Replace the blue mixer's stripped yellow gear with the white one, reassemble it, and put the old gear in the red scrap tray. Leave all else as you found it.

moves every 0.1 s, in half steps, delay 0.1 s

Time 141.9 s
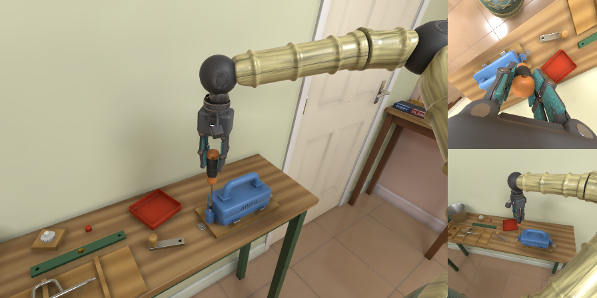C532 R501598402500600501405499532032e619519409

R500498500500604500500e491468484
R500498500499604498500
R499498498499604498500e488466481
R499498498502604499500
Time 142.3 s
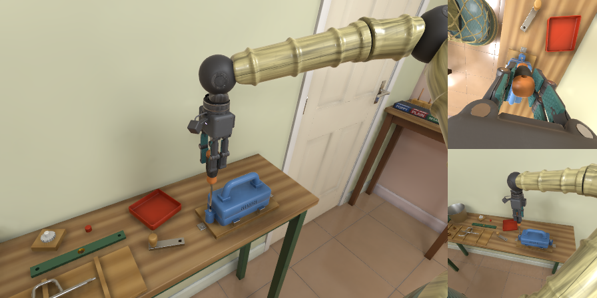C532 R501598402500600501454499589032e617512406

R499500498502602499500e489462476
R499498498500604500500
R500498500500604500500e486460473
R500498500500602500500
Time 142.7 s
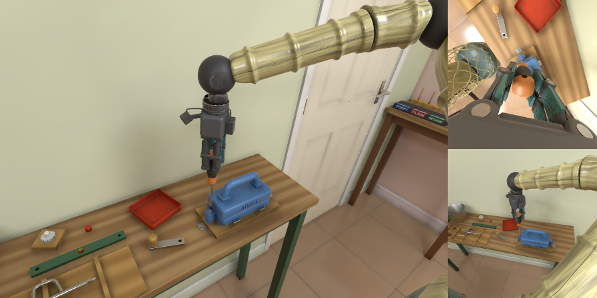C532 R501598402501600501531499595032e615503400

R499498498500604500500e481458470
R499498498501604498500
R500498500501604498500e476454461
R499498498500600500500
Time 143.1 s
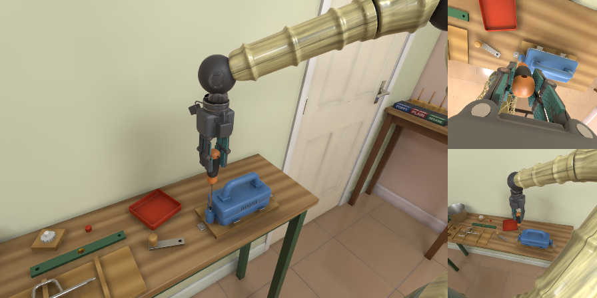C532 R501598402501600500589499546032e610493393

R499498498500586500500e479460464
R500498500500568500500
R500498500500538500500
hold
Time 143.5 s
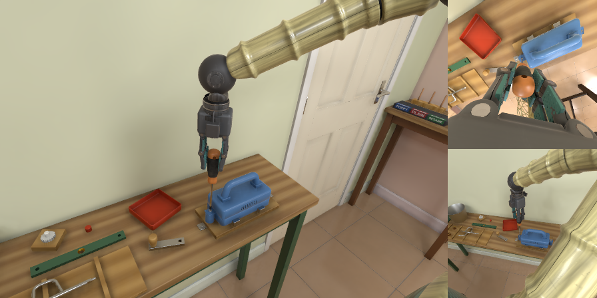C532 R501598402500600499599499483032e606485386

R500498500502502499500
hold
R499498498500500500500
R499500498
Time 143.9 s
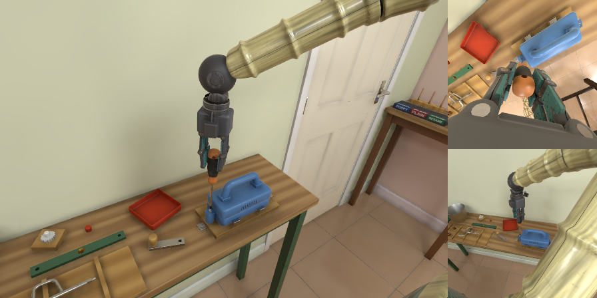C532 R501598402501600500597499477032e605484384

R500504500
R498508501
R498510499
R500510500500496500500e500510508
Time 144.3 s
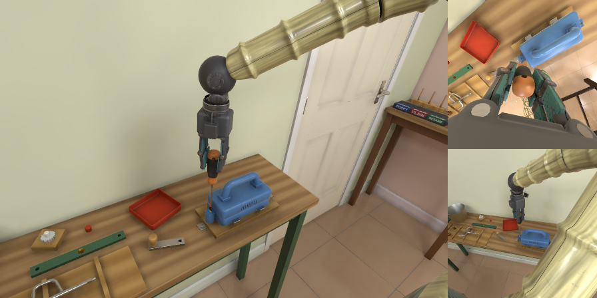C532 R501599402501600499597499477032e605484385

R500508500500474500500e509520518
R500508500500446500500e517532530
R501508502500420500500e522542539
R501508502498404501500e525548543
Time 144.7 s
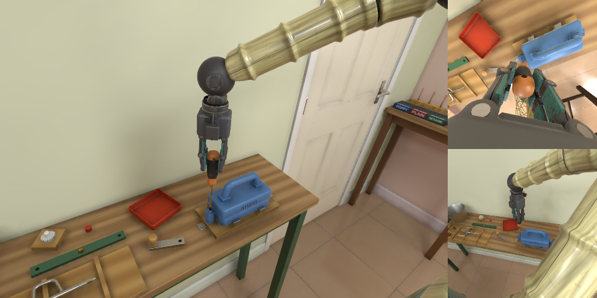C532 R501599402501600500600499497032e606488388

R500508500498396501500e525550543
R500508500500396500500e522550539
R502508499500396500500e521550537
R502508499498394501500e518548534
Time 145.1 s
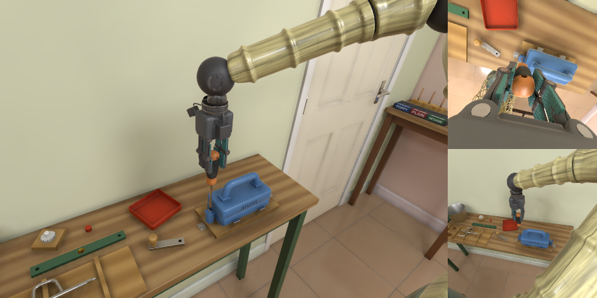C532 R501599402501600500576499565032e611497396

R502508501498394501500e515546531
R500508500500396500500e513546530
R500508500500396500500e512544526
R500508500500394500500e511540524
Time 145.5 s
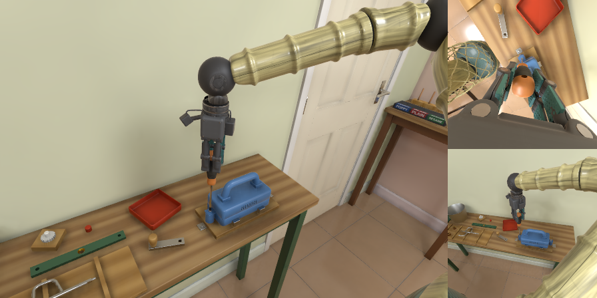C532 R501599402501600501508499600032e615507403

R502508499500394500500e511540524
R502508499500394500500e511540522
R502508499500394500500e510538520
R500508500500396500500e508536519
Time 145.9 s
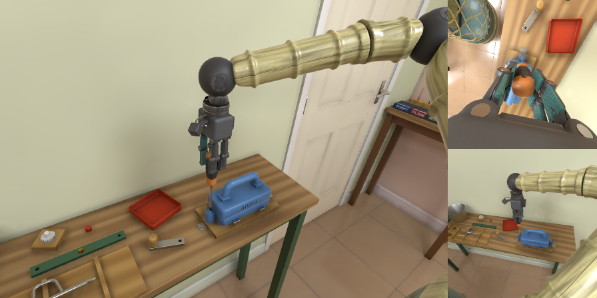C532 R501599402500600501435499576032e618515407

R500508500500396500500e505534517
R500508500500396500500e506534515
R502508499500394500500e506534515
R502508499500394500500e505534515
